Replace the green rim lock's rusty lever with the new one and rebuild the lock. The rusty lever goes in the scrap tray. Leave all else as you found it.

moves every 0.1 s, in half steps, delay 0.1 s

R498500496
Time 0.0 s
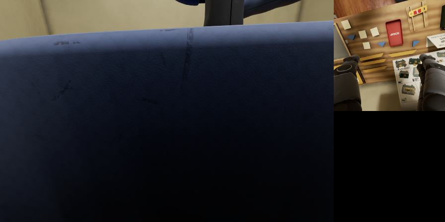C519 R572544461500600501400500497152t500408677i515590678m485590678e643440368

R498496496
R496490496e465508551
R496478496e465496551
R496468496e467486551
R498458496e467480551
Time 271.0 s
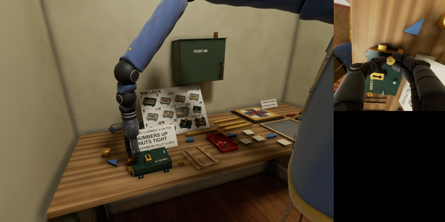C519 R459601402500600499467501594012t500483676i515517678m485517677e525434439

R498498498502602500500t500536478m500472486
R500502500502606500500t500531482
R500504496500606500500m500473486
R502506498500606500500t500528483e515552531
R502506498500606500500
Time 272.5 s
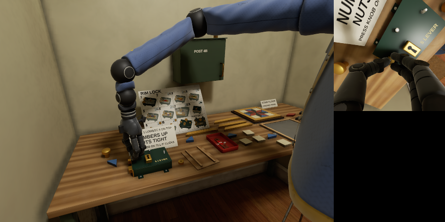C519 R458600404500600500565500424000t500491672i515512676m485514676e537466459

R504506498500602500500
R504506498500602500500e507540509
R504506498500602500500
R504506498500602500500
R504506498500602500500e511540507
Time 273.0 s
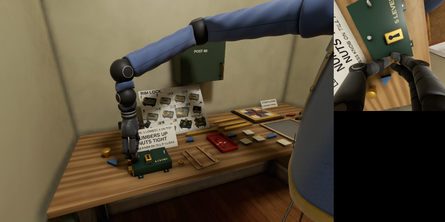C519 R459600404500600500480500402000t500491672i515512676m485514676e540475462

R504506498500602500500
R504506496500600500500
R504506498500574500500
R504506498500536500500
hold
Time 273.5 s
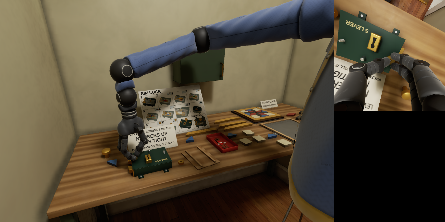C519 R459600403500600500418500443000t500491672i515512676m485515677e542483464

hold
R502506498500544500500e504514502
R502506498500584500500
R502506498502574502500
R500508500502536502500
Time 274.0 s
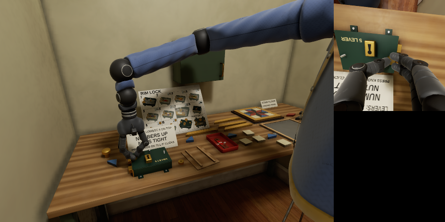C519 R459600403500600499403500476000t500491672i515509676m485517677e543485464

hold
hold
Re496492498
Rt500521487i500484490m500475488e496486498
Rt500503498i500500498m500491496e496482498
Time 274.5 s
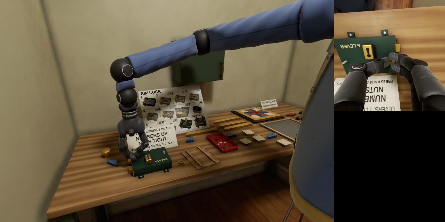C519 R459600402500600500401500484000t500491672i515508676m485517677e543486464

Rt500484504i500515502m500506500e494482497
Rt500479505i500520503m500510501
Rt500476507i500523504m500512502
Rt500487503i500523504m500511502
Rt500497501i500521504m500504501
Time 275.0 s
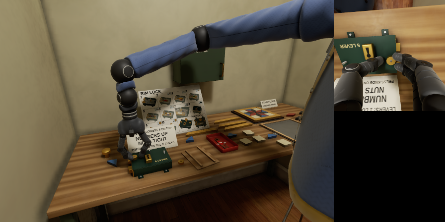C519 R459601403500600500401500485031t500472676i515524677m485527678e542482464

R502498496i500503500m500500501
R503484494500498500500t500498500i500496500m500498500e492472497
R503466494t500497500i500493499e492436497
R510442495500490500500e493402493
R524430498500476500500t500499500i500498500e508402501
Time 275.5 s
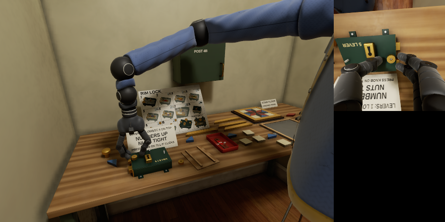C519 R460597403500600500401500484037t500469677i515530678m485528679e541476463

R556442501500444500500t500501500e534424519
R587462502500416498500e551444532
R605486503500402498500e560460537
R607494502500398498500t500501500e559468535
R604496501500398496500e559486535
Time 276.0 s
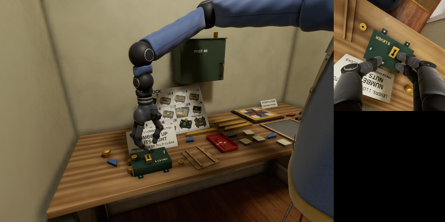C519 R479587404499600500431500428036t500470677i515529678m485528678e550456468

R602500499500400496500e564500538
R602508499500400498500e564498536
R600518501500404498500e555496529
R580546499500424498500e536520521
R550570499500452498500e515544515
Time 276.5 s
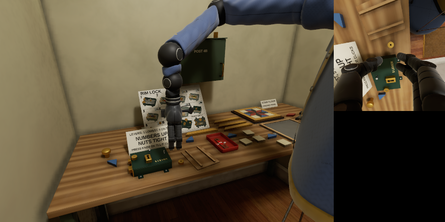C519 R506590405500600500512500401035t500471677i515528678m485528678e566452477

R522570498500476498500
R506550497
R502528498
hold
hold
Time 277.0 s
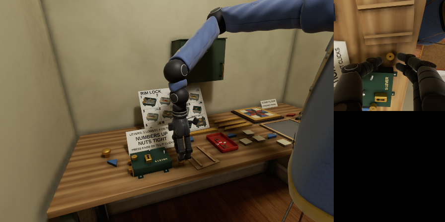C519 R510603405500600500528500404035t500471677i515528678m485528678e567462478

hold
R500508496m500499500
R498520496t500504499i500496499m500496499
R500528496t500501500i500499500m500499500
R500528498t500506499i500495499m500495499
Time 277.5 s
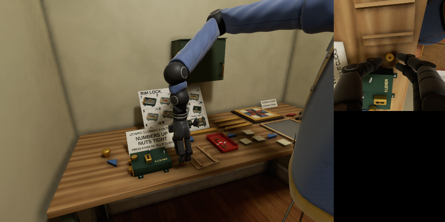C519 R510606405500600500528499404032t500472676i515527678m485526678e566464478

R500526498t500499500i500500501m500501500
R500520498m500501500
R500510496i500501500
hold
hold
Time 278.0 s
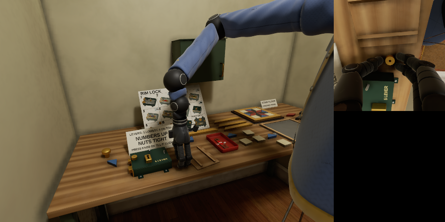C519 R510612405500600500528500404032t500472676i515526678m485526678e565469478

hold
Rt500504500i500496500m500495500
hold
Rt500504500i500496500m500495500
Rt500504500i500496500m500495500
Rt500504500i500496500m500495500
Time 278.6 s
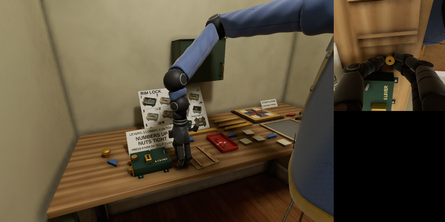C519 R510611405500600500528500404023t500476676i515522678m485521678e565469478

Rt500504500i500496500m500495500
R502498498t500504500i500496500m500495500
Rt500499500i500496500m500495500
Rt500501500i500499500m500499500
R500498498t500509496i500494497m500494497
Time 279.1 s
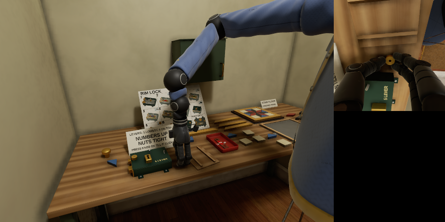C519 R510611405500600500528500404016t500478677i515518678m485515678e565469478

Rt500519492i500488495m500488494
Rt500524489i500483493m500483492
R500490498t500522490m500484493
R500476498t500521491i500483493
R500454498502496500500e504460500
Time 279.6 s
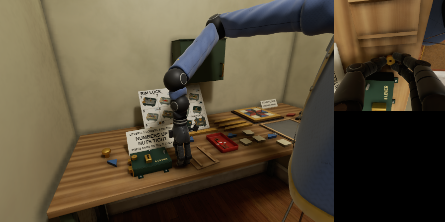C519 R510611405500600500527500404011t500482675i515517677m485514677e566469478

R498430496502492500500m500483493
R494418499500474498500
R490420503500444498500
R486438505500420498500e507440493
R484460505500408498500e499452490
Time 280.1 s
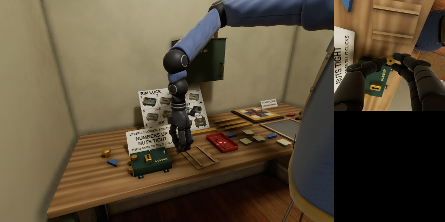C519 R509593405500600500554500416011t500482675i515517677m485514677e567455478

R484478505500404498500e497468492
R485490507500404498500e495474492
R485496507500404500500e493478491
R487498507500404500500
R486496505500404500500
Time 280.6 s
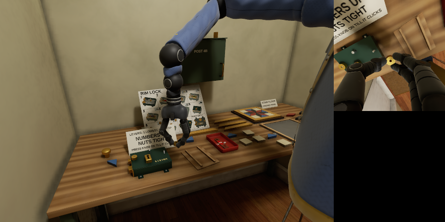C519 R505589408501600500599499487011t500482675i515517677m485514677e566445475

R484496505500404500500e491482491
R485498507500402500500e489478487
R485498507500402500500e489478487
R486498505500404500500
R486496505500404500500
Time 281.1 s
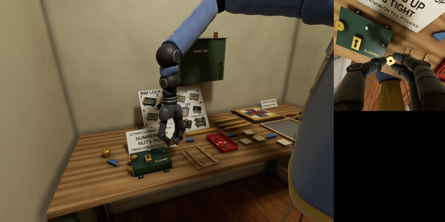C519 R501589410501600500574500568011t500482675i515517677m485514677e563439472

R484498505502402500500e487482487
R485496507502402500500e484476483
R485496507500402500500e486472481
R487504507500402500500
R486516505500404500500
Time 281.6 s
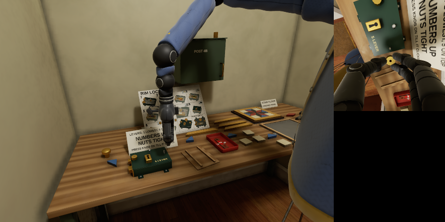C519 R497590412500600500494500600011t500482675i515517677m485514677e559432467

R488528505500430500500
R494536501500462500500
R498526498500486500500
R500508498
hold
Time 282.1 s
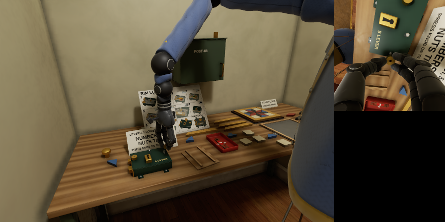C519 R495597414500600500452500588011t500482675i515517677m485514677e554434465

hold
hold
R500498498
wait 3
R489498493
R481498488
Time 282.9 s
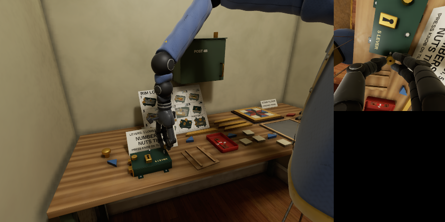C519 R495597414500600500453500588011t500482675i515517677m485514677e554434465

R485500489
hold
hold
R502500498
R500504498
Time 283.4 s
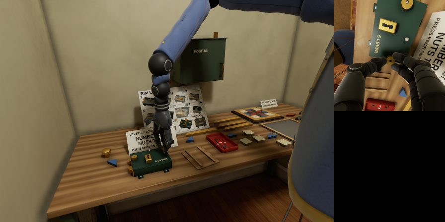C519 R492597412500600500453500588011t500482675i515517677m485514677e552435464

R500508498
R500508498
R500508498
hold
hold
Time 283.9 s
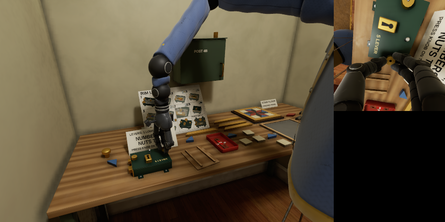C519 R492599412500600500453500588011t500482675i515517677m485514677e551437464

hold
R500504496t500520491i500482492
R500510496502506500500
R500510498502540500500e499520506
R500502498500578500500e509528515
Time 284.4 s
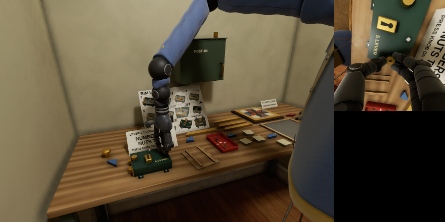C519 R492601412500600500457500590011t500482675i515517677m485514677e550438464

R500498498500596502500
R500498498500600502500
R500498498500600500500e516538521
R500498498500602500500
R500498496500600500500e513530515
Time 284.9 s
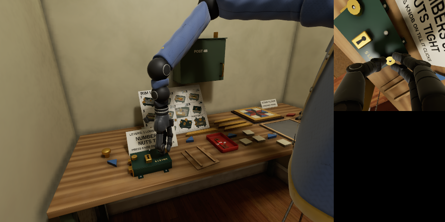C519 R492601412501600500541500591011t500482676i515516677m485514677e554446469

R500498498500600502500
R500498498502602502500
R502498498500600500500
R502498500500600500500e513534513
R502498500500600500500
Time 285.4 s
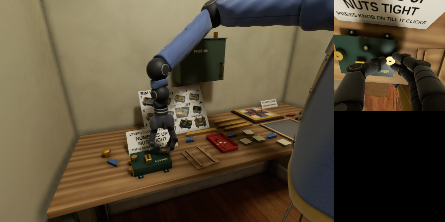C519 R491601412500600500597500523011t500481676i515516677m485514677e558455473

R502498498502602500500
R502498500502600500500e511532511
R502498500500600502500
R504498500500602502500i500484493m500485493e515530511
R504498500500600500500
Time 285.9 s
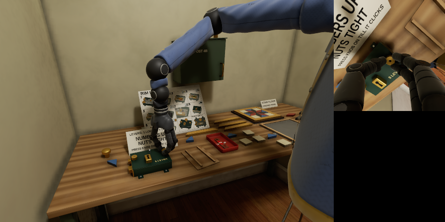C519 R491601413500600500577500437011t500481676i515516677m485514677e561463476

R504498500500600500500
R504498500500600500500e513528509
R504498498502600500500
R506498497502600500500
R506498497500602500500e515528509
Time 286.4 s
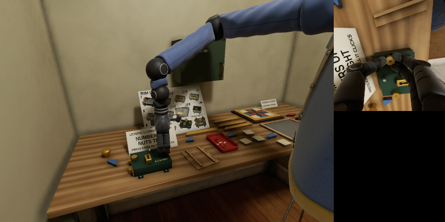C519 R491601413500600500497500400011t500481676i515516677m485514677e564469478

R506498497500600500500
R506498497500600500500
R506498495500600500500e511528505
R506498495502602500500
R506498495502600500500
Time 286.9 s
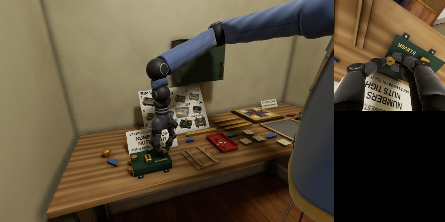C519 R492602413500600500419500441011t500482675i515516677m485515677e567477479

R504498496500600500500e508522503
R504498496500600500500
R503498494500600500500
R504498496502598502500e510526503
R502498496502568500500
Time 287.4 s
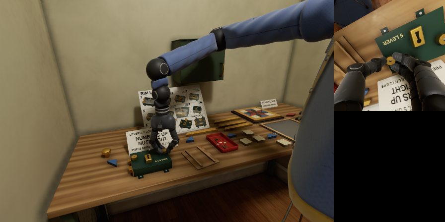C519 R492602413500600500404500528011t500483675i515517677m485515677e569483480

R502498496500530500500
hold
hold
Rt500517492i500485494m500485494e498488500
Rt500507497i500494498m500494498e494478499
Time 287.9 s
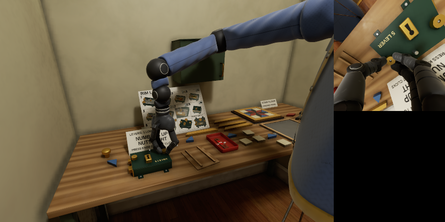C519 R492602413500600500413500549011t500482675i515517677m485515677e570485480

Rt500499500i500501500m500501500e494476499
R502498498500492500500t500498500i500502500m500502500e492476497
R502498498500458498500t500497500i500503500m500503500
R502498498500420498500t500496500i500503500m500503500e492476497
R500496500500400498500t500494500i500505500m500508500
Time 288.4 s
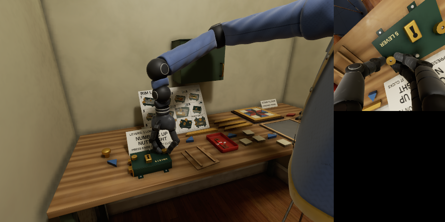C519 R492602413501600500405501531018t500479676i515521678m485518678e568479480

R500496498500398500500t500495501i500505500m500509500e496474498
R500496498500398500500i500504500m500508500
R498496498500400500500i500501501m500503501
R498500498500398498500t500499500m500499500e491480495
R498498500500402498500i500499500m500498500
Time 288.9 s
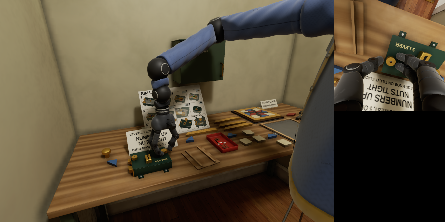C519 R492602413500600500418500442031t500474676i515527678m485527678e566472479

R498496498500408500500
R498494498500410500500
R500498498500406500500
R498498498500402498500
R498496498500400498500
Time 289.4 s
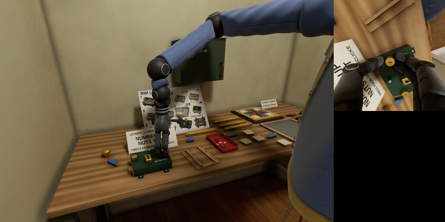C519 R492601413500600500491500400030t500473676i515526678m485526678e564467477

R498496498500398500500
R498498496500398500500e489472493
R498498496500398500500
R498496496502398500500
R500498496500398500500e487472487
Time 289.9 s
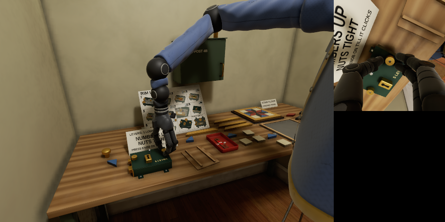C519 R491601413501600500574499433030t500473676i515526678m485526678e560460475

R500496496500400500500
R500496496500400500500
R499496494500398498500e485474487
R501498494500400498500
R499496494500400500500e484468483
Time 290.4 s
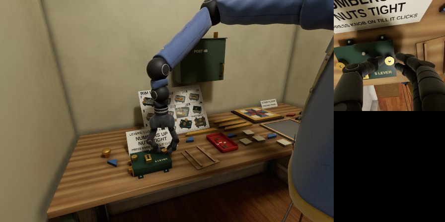C519 R491601413501600500598499518030t500473676i515526678m485526678e557452471

R502498496500398500500
R502496496500398500500
R502496496500398500500e486472483
R502498496500398498500
R502496498500398498500
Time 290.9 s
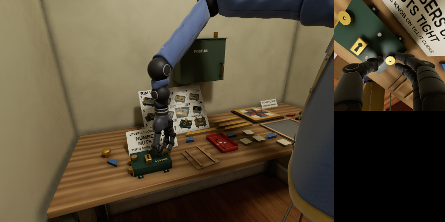C519 R491601412500600500545500590030t500473676i515526678m485526678e553444467

R504498498500398500500e486472481
R502496498500400500500
R502496498500400500500
R502496498500422498500
R500496498500460500500
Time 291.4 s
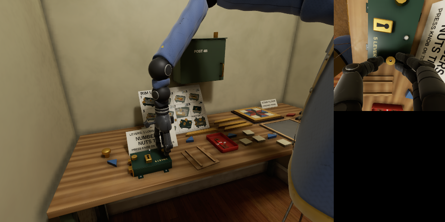C519 R492601412500600500457500590030t500473676i515526678m485526678e548435461

hold
hold
hold
Rt500504500i500495500m500495500
Re507518511
Rt500504500m500495500e512524517
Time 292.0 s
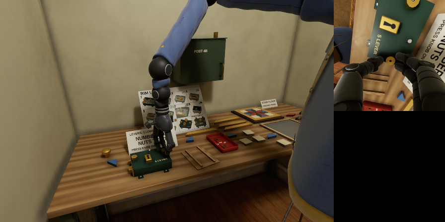C519 R492601412500600500448500586028t500474676i515525678m485525678e548434460

Rt500504500i500495500m500495500e512526517
R500498498t500504500m500495500
R502498498500506500500t500504500i500495500m500499500
R500498496500540500500t500503499i500497499m500497499
R500498496500578500500t500513495i500490496m500490496
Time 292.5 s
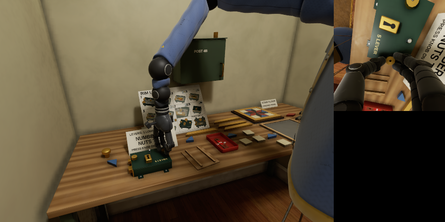C519 R492601412500600500450500586017t500480677i515519678m485519678e550437463

R498498498500598500500t500522490i500483493m500482493
R500498498502600500500t500523489i500481492m500480492
R500498498502602500500t500524488i500480492m500481492e514536519
R500498498502602500500i500481492
R500498500500602502500e516532517
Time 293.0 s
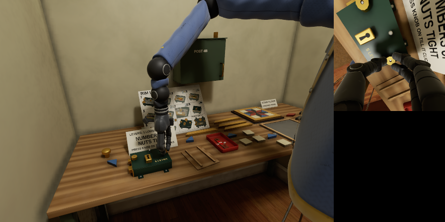C519 R491601412501600500529500596011t500483675i515516677m485515677e554446468

R500498500500600502500
R502498500500602500500
R502498500502602500500
R502498500502602500500e511532513
R504498500500600500500
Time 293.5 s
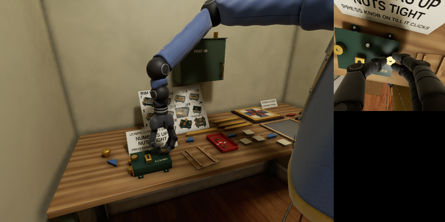C519 R491601412500600500594500535010t500483675i515516677m485515677e558454473

R504498500500600500500
R504498500502602500500e513532511
R504498500502602500500
R504498500500602500500e515530511
R506498499500602500500
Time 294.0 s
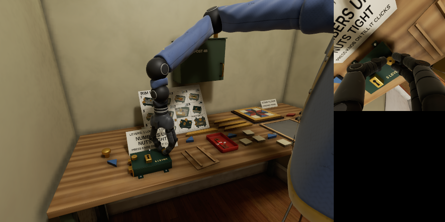C519 R491601413500600500585500447010t500483675i515516677m485515677e561462476

R506498497500602500500
R506498497500602500500e511528507
R506498497500598500500e502504502
R506498497500592500500
R506498495500592500500
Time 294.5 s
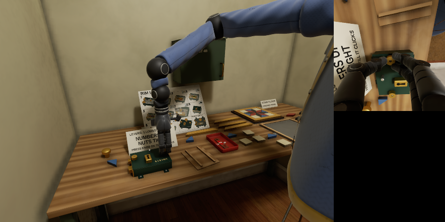C519 R491601414500600500509500400010t500483675i515516677m485516677e564468478

R506500495500596500500
R506500495500598500500
R504498496500600500500e509522505
R503500494500602500500
R503498494500600500500e506522503
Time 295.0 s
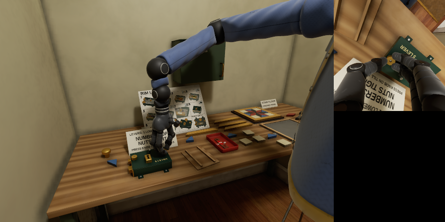C519 R492601413500600500429500430010t500484675i515516677m485516677e566474479

R503498494500598500500
R503500494500596502500
R501498494500598502500e506524501
R502498496500598500500
R500500496500584500500t500522490i500480491m500480492
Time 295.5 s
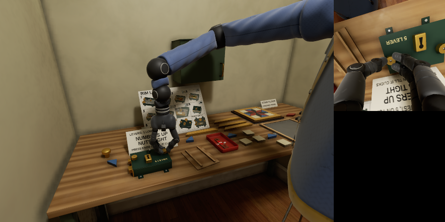C519 R492601413500600500401500511010t500484675i515516678m485516677e568480480

R502500496500548500500
hold
hold
Rt500518492i500482493m500482493e498484500
Rt500508497i500492497m500493497e494474499
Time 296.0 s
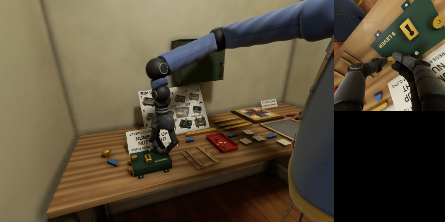C519 R492601412501600499413501549010t500484675i515517678m485517678e569483480

Rt500499500i500501500m500501500e492476497
R502500498502492500500t500498500i500502500m500502500e496478498
R502500500500458500500t500497500i500502500m500502500e496476498
R500500500500420500500t500497500i500503500m500503500
R502500500500400500500t500493501i500506500m500506500
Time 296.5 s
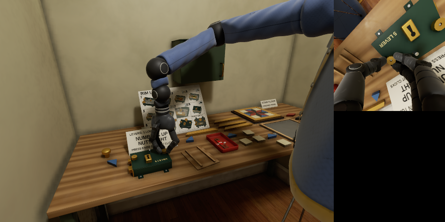C519 R492601413501600500408501539016t500481675i515520678m485519678e566476479

R500492500500398500500t500493501i500506500m500507500e496474496
R500496498500398498500i500504500m500505500e489472495
R498496498500398498500i500501500m500502500
R496496500500400500500
R500504498500402500500m500499500
